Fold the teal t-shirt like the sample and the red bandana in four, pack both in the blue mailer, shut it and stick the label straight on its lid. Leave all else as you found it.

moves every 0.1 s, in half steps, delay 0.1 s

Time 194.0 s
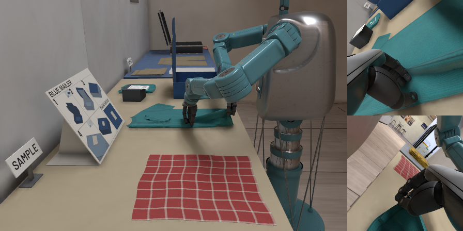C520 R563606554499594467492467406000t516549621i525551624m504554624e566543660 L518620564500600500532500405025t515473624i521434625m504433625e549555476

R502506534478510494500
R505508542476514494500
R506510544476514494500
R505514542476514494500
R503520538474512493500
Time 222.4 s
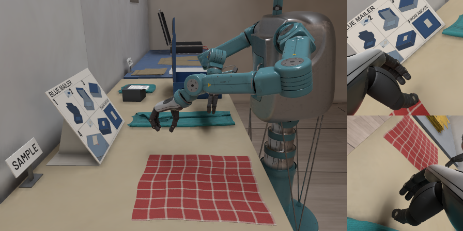C520 R542599549495599513477511403032t515524624i521570625m504570625e545561637 L494598495492598520597513477031t515477624i521430626m504430625e584543447

hold
hold
R500500500
hold
hold
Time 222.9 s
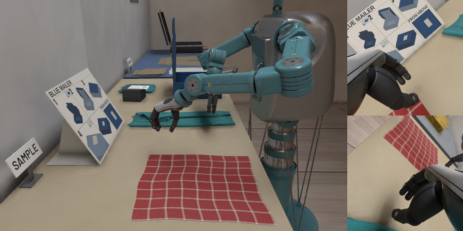C520 R542599549495599513477511403032t515524624i521570625m504570625e545561638 L493598495492598520597512477031t515477624i521430626m504430625e584543447

hold
R489500512500504500500 L495500509
R477498525497508500500 L488500522497500500500
R462498541496514499500 L480500536494502497500
R450498555496518499500 L475500545493502496500m500499500
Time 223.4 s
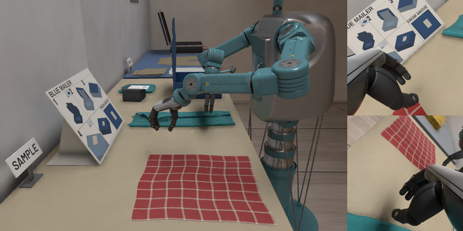C520 R539599553495599512473510404032t515524624i521570625m504570625e545561641 L492598498493598518597512477031t515477624i521430626m504430625e582544448

R438496565496522499500 L470500554493502496500
R431496573494524500500 L466500561491502498500
R427498571494526500500 L463500564491502498500
R427498569494528500500t500499500i500501500m500501500 L463500564491502498500t500501500i500499500
R425500564493528499500 L463502561491502498500
